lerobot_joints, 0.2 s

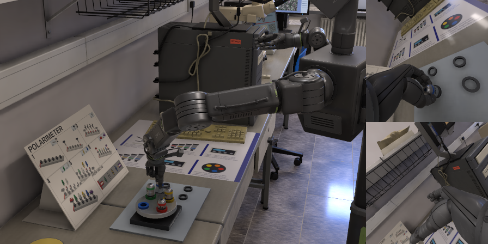R joints 7 42 33 139 70 -68 91, 443 -272 471, 48 86 -15, 87 -49 -6, 81, tips 13 -10 103, 18 89 104, 3 90 105, -11 90 102, -24 88 86. L joints 83 44 -122 77 108 -28 -26, 551 248 49, -13 14 -98, -66 73 19, 21, tips 13 -23 104, 20 -55 105, 5 -56 105, -8 -33 54, -18 -33 48. Torso joints 779. Base. Camera -402 1450 871, 54 -76 -36, -81 -58 0
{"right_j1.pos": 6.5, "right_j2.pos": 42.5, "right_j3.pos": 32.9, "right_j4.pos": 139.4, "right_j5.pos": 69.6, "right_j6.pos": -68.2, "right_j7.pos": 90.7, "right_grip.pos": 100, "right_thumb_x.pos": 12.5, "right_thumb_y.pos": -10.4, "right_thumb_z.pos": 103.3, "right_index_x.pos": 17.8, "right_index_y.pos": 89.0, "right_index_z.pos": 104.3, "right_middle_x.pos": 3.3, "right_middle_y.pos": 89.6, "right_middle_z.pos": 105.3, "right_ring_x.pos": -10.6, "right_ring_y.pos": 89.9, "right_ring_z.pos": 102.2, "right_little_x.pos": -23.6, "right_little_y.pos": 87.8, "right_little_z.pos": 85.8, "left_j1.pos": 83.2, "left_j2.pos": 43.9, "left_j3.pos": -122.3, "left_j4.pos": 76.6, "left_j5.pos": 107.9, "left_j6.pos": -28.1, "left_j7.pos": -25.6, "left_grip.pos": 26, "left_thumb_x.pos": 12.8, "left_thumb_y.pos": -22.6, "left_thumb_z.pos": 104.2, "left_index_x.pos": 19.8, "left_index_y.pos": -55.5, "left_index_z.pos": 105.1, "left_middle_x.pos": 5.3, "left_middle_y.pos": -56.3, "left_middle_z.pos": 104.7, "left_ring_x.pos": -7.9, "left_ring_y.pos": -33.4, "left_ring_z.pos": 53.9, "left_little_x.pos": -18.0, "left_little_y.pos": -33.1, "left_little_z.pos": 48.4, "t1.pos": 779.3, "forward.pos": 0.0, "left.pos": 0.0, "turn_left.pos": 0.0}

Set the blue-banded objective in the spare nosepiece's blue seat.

{"right_j1.pos": 6.4, "right_j2.pos": 42.4, "right_j3.pos": 33.0, "right_j4.pos": 139.6, "right_j5.pos": 69.6, "right_j6.pos": -68.2, "right_j7.pos": 90.7, "right_grip.pos": 100, "right_thumb_x.pos": 12.5, "right_thumb_y.pos": -10.3, "right_thumb_z.pos": 103.3, "right_index_x.pos": 17.8, "right_index_y.pos": 89.0, "right_index_z.pos": 104.3, "right_middle_x.pos": 3.3, "right_middle_y.pos": 89.6, "right_middle_z.pos": 105.3, "right_ring_x.pos": -10.6, "right_ring_y.pos": 89.9, "right_ring_z.pos": 102.2, "right_little_x.pos": -23.6, "right_little_y.pos": 87.8, "right_little_z.pos": 85.8, "left_j1.pos": 89.5, "left_j2.pos": 47.0, "left_j3.pos": -125.5, "left_j4.pos": 84.9, "left_j5.pos": 92.1, "left_j6.pos": -28.1, "left_j7.pos": 2.2, "left_grip.pos": 7, "left_thumb_x.pos": 13.7, "left_thumb_y.pos": -35.0, "left_thumb_z.pos": 100.4, "left_index_x.pos": 18.8, "left_index_y.pos": -47.5, "left_index_z.pos": 103.1, "left_middle_x.pos": 5.2, "left_middle_y.pos": -51.0, "left_middle_z.pos": 103.1, "left_ring_x.pos": -8.0, "left_ring_y.pos": -33.4, "left_ring_z.pos": 52.0, "left_little_x.pos": -17.0, "left_little_y.pos": -33.1, "left_little_z.pos": 46.4, "t1.pos": 779.7, "forward.pos": 0.1, "left.pos": 0.0, "turn_left.pos": 0.0}
